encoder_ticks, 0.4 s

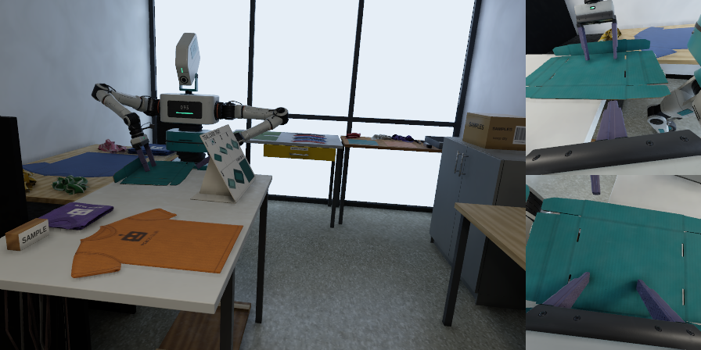R joints 112 38 -124 108 -65 50 -42, 423 -96 18, -4 34 -94, 99 13 0, 110. L joints 93 88 -128 138 -74 18 -50, 313 132 13, 26 -78 -57, -95 -32 0, 0. Torso joints 332. Base. Camera 2278 708 480, -96 -11 -24, -12 99 4
3319,2480,634,3279,1314,2618,1566,110,3103,3044,593,3622,1201,2252,1475,0,332,0,0,2048

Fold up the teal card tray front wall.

3305,2477,632,3272,1308,2611,1557,110,3061,3047,577,3601,1298,2213,1337,0,332,0,0,2048
